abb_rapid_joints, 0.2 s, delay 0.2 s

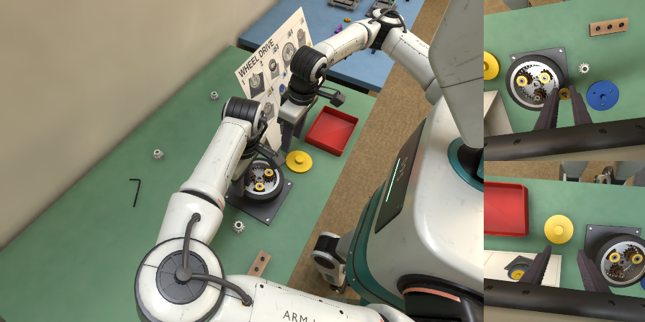R joints 88 45 -82 119 -88 97 -99, 381 -164 111, -1 0 -100, 11 99 0, 55. L joints 105 20 -102 99 -77 81 -104, 426 42 116, 1 0 -100, 2 100 0, 23. Torso joints 337. Base. Camera 254 344 730, 28 -49 -82, -86 -50 0
T_ROB_R: MoveAbsJ [88.1,44.6,-82.1,119.2,-87.6,96.7,-99.2], vmax, fine, tool0;
T_ROB_R: g_MoveTo 54.9;
T_ROB_L: MoveAbsJ [105.3,20.0,-101.9,99.5,-77.1,81.0,-104.2], vmax, fine, tool0;
T_ROB_L: g_MoveTo 22.8;
Set_torso [336.6];
Set_base [0.0,0.0,0.0];

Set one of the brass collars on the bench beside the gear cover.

T_ROB_R: MoveAbsJ [89.9,25.4,-83.9,103.8,-88.5,95.9,-98.5], vmax, fine, tool0;
T_ROB_R: g_MoveTo 26.8;
T_ROB_L: MoveAbsJ [106.1,37.7,-105.8,111.3,-80.1,80.2,-110.3], vmax, fine, tool0;
T_ROB_L: g_MoveTo 0.0;
Set_base [-0.2,-0.2,0.0];
